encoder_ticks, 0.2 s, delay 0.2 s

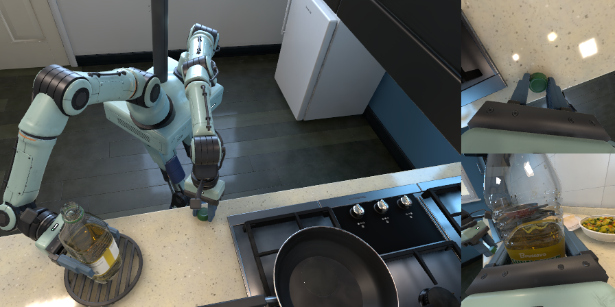R joints 78 29 -5 91 91 96 40, 249 -613 1026, 98 18 0, 18 -98 0, 81. L joints -64 85 -38 27 24 74 149, 345 -362 916, 10 -16 -98, -98 -17 -8, 35. Torso joints 327. Camera 583 -732 1702, -28 58 -76, 85 52 8
2938,2373,1987,3088,3086,3137,2499,81,1319,3018,1616,2359,2316,2891,3739,35,327

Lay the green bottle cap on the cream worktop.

2938,2378,1987,3087,3086,3138,2495,94,1319,3019,1616,2358,2316,2891,3739,62,327
